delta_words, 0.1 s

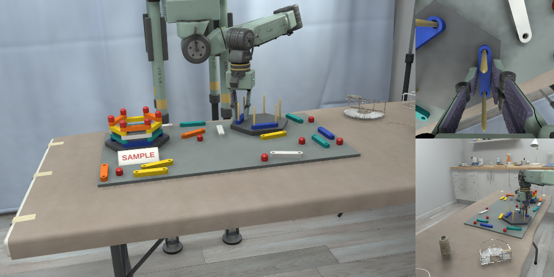R 92 423 1324, 0 100 0, -94 0 34, 21. Base. Camera 470, -2 36 93, 100 4 0

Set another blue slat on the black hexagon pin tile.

R up 1 open 12 B500500500
